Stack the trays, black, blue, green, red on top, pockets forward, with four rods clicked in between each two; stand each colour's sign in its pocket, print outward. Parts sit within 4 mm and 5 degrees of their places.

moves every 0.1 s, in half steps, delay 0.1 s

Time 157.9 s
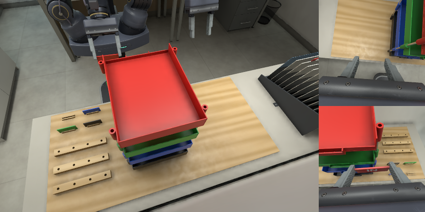C558 R459610371515570431404493472079e415540476 L543605393512591460404500471059e509537489

R580442513e515506490
R578450507e530512488
R566464495498498501500
R552478481
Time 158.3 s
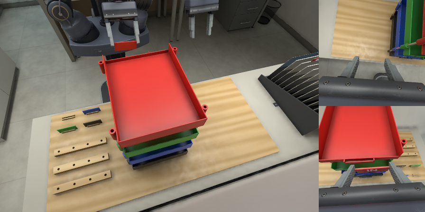C558 R476599374514571431404492472079e420542473 L543605393512591460404500471059e509537489

R531492475
R513498480
R504500488
hold
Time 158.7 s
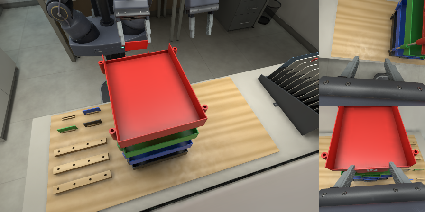C558 R483598369514570431405491472079e424544469 L543605393512591460404500471059e509537489

hold
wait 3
R494498502
hold
hold
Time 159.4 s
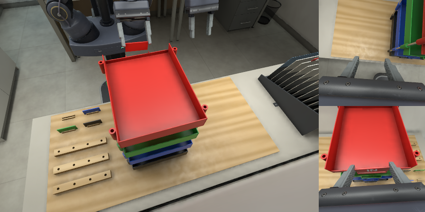C558 R482598369514570430405491471079e424543469 L543605393512591460404500471059e509537489

hold
R497506499
R496512498500502500500
R496514498
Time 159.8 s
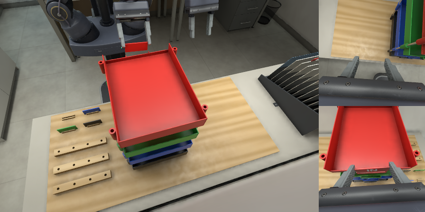C558 R482599368514570430404491472079e425544469 L543605393512591460404500471059e509537489

R497510499
R501506502
R505502504501500497500
R501502502503500491500
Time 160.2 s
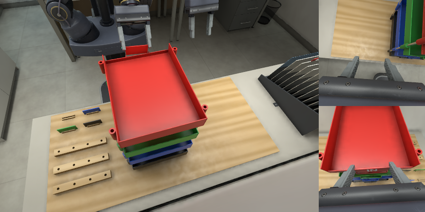C558 R483601368514570430404492472079e426545468 L543605393512591460404500471059e509537489

R496502501504500483500
R493502497503500486500
R497502495
R498504497
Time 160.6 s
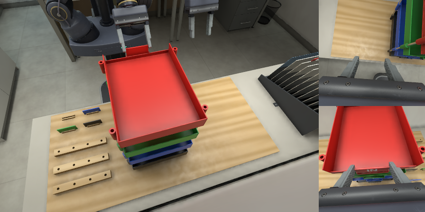C558 R483602367520571432404500472079e423543467 L543605393512591460404500471059e509537489

R497508499
R495510503
R495510503
R497506502
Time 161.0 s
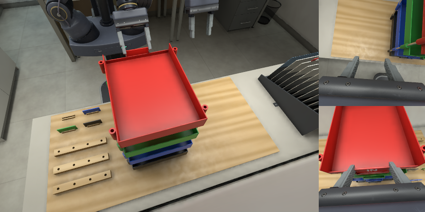C558 R483604367520571432404500472079e424543467 L543605393512591460404500471059e509537489

hold
hold
R496500501500500500517
hold
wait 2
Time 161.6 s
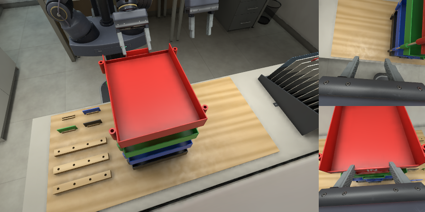C558 R483604367520571432404500472079e424543467 L543605393512591460404500471059e509537489

hold
hold
R497494507
R493486522
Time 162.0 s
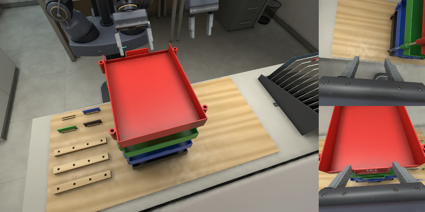C558 R483604367520571432404500472096e424543467 L543605393512591460404500471059e509537489

R485482539
R471492543
R455514534
R439542513
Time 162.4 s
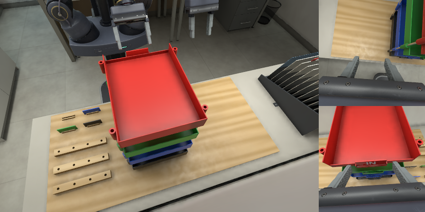C558 R480602373520571432404500472096e420542472 L543605393512591460404500471059e509537489

R428566496
R425580487
R428582485
R430580484
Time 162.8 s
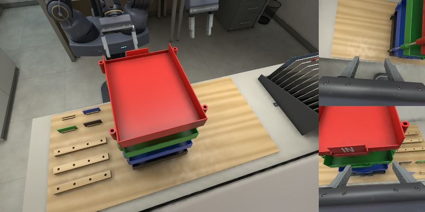C558 R464617373520571432404500472096e417540471 L543605393512591460404500471059e509537489

R426582481
R428584480
R429584479
R429586479
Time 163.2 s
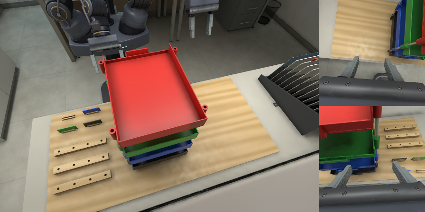C558 R452632369520570432404500472096e419540465 L543605393512591460404500471059e509537489

R428584477
R430584476
R434582476
R436584475
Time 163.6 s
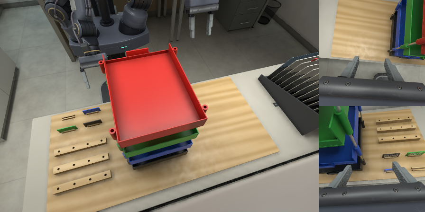C558 R436653363520571432404500472096e425547443 L543605393512591460404500471059e509537489

R436586475
R439582473
R448574474500502500500e515566414
R463564476e514562434
